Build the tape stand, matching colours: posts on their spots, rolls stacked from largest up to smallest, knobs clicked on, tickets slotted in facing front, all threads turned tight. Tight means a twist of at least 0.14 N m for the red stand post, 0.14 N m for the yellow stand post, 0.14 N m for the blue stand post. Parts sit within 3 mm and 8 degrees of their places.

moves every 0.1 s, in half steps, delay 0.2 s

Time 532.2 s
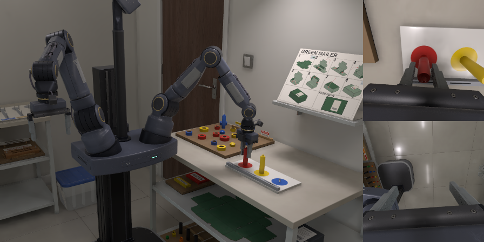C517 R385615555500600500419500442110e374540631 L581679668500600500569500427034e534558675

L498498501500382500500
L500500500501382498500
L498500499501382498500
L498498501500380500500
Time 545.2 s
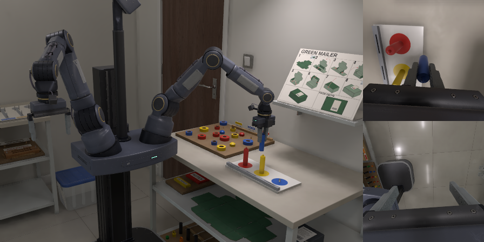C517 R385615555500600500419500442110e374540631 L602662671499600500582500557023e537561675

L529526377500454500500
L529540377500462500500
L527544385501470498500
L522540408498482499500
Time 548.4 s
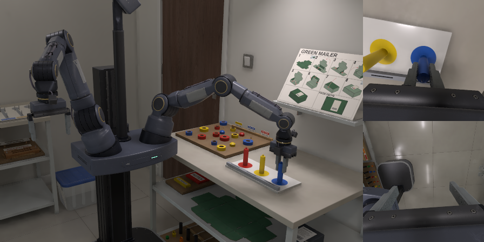C517 R385615555500600500419500442110e374540631 L613678623501600500554500416023e549587656

L496500501501618502500
L495500503501620502500
L495500503501620502500
L495500503502618501500
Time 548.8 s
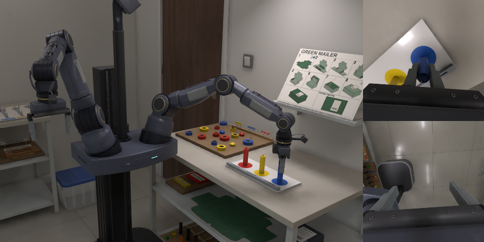C517 R385615555500600500419500442110e374540631 L613678622501600499474500404023e551587660

L494500505502618501500
L494500505502618501500
L496500505502618501500
L496500505502620501500
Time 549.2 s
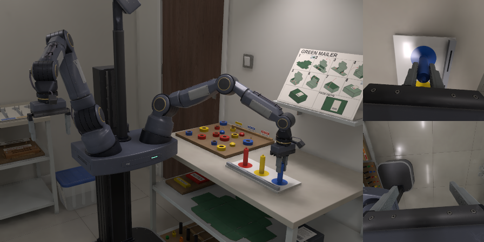C517 R385615555500600500419500442110e374540631 L612678622500600499411500454023e553588664

L496500505502618501500
L498500506502616501500
L498500506502618501500
L498500506502618499500
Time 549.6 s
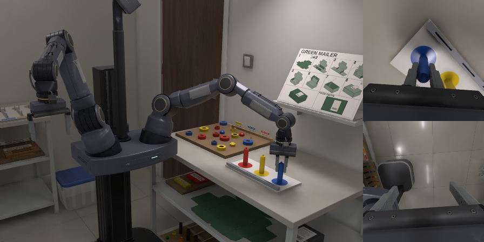C517 R385615555500600500419500442110e374540631 L612678622500600499407500536023e554589667

L500500506502616499500
L500500506502616501500
L501500504500620500500
L501500504501618498500
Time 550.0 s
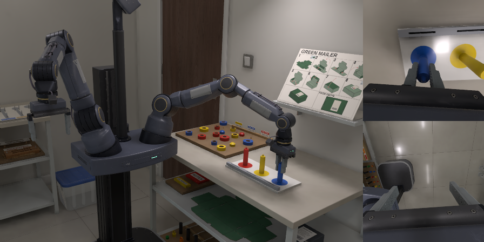C517 R385615555500600500419500442110e374540631 L612678622499600500464500593023e556591670

L501500504501610498500
L501500504500570500500
L501500502501530498500
hold
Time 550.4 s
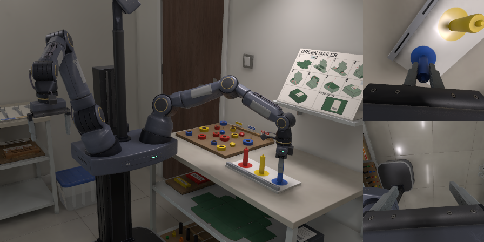C517 R385615555500600500419500442110e374540631 L612678623500600500542500591023e557593672

hold
L501500502500498500511
hold
hold
hold
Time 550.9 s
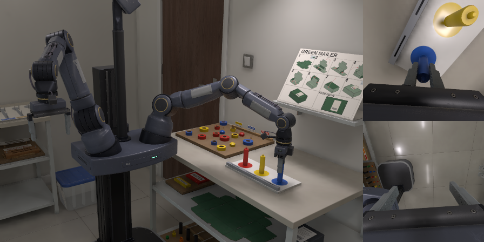C517 R385615555500600500419500442110e374540631 L612678623499600500547501588023e558593673

L498500499501492498500
L498498499501454498500
L498498499500412500500e498500493
L498498501500388500500
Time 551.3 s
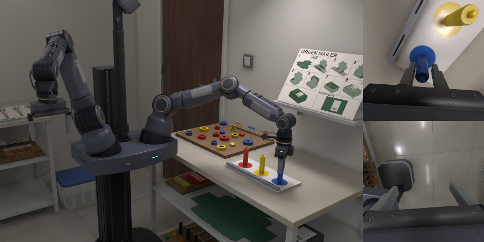C517 R385615555500600500419500442110e374540631 L612678623500600500545500589034e558593673

L498500501500380500500
L498498499500382500500
L498498499500384500500
L499498502500380500500
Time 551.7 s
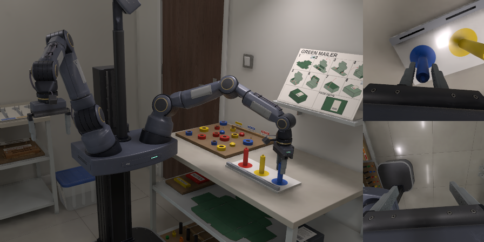C517 R385615555500600500419500442110e374540631 L612679623500600500475500597034e557592671

L499496502501380498500
L499496502501380498500
L498498501500380500500
L498498501500382500500
